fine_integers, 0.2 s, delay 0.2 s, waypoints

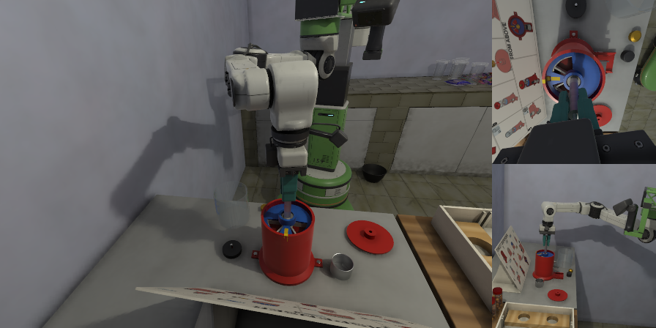R 933 101 230, 0 0 -100, -88 -48 0, 15. Base. Camera 1300 225 536, -73 -45 -51, -48 87 -7
93259,10076,23046,26979,-16005,-24,1498,0,0,0

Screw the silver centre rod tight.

93274,10101,23045,22595,-21765,-43,1012,0,17,1
